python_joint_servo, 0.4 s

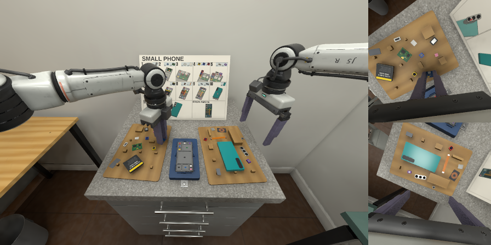R joints 118 39 -123 82 -67 80 -72, 532 -273 67, 0 0 -100, 96 28 0, 128. L joints 98 20 -100 78 99 -85 -58, 526 90 20, 0 0 -100, 91 -42 0, 21. Torso joints 310. Base. Head 0 40. Camera 155 0 418, 76 0 -64, 0 -100 0
right.servo_j([2.057, 0.684, -2.148, 1.429, -1.161, 1.393, -1.254])
right.gripper.move(0.128)
left.servo_j([1.710, 0.353, -1.740, 1.363, 1.724, -1.481, -1.012])
left.gripper.move(0.021)
torso.move(0.310)
base.move(0.000, 0.000, 0.000)
head.move(0.000, 0.700)

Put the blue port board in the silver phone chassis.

right.servo_j([2.059, 0.684, -2.148, 1.428, -1.160, 1.394, -1.254])
left.servo_j([1.803, 0.344, -1.743, 1.440, 1.799, -1.509, -0.553])
left.gripper.move(0.020)
head.move(0.002, 0.700)
